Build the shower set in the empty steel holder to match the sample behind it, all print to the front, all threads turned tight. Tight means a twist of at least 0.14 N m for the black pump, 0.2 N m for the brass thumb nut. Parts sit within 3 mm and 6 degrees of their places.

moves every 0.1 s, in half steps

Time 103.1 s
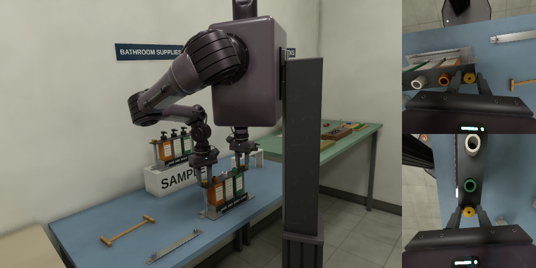C512 R543606547500600499424501565036e591481567 L497606505500600499413500451036e457517448

hold
hold
hold
hold
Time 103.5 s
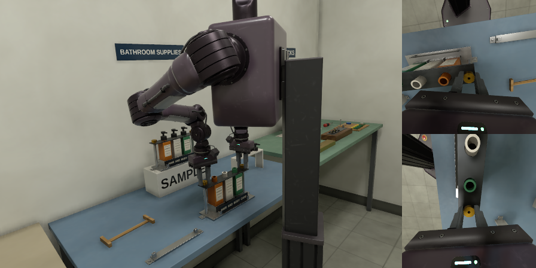C512 R543606547500600499424501565025e591481567 L496606505500600499413500451024e456517447

hold
R501498498500508500492 L501500498500508500500
R501498498500548500500 L503500497500546500493
R501498498500588500500 L503500497500588500500
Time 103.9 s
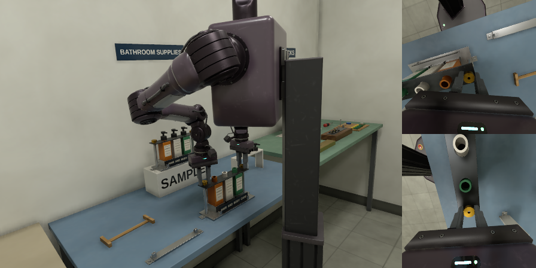C512 R543606547500600499435501576024e591481567 L496606505500600499407500464024e456515448

R501498498500606500504e507504496 L504500499500608500500
R501498498499610498500 L504500499502610499500e499464519
R501498496499610498500 L504500499501610498500
R501500496499610498500 L504500499499610498500
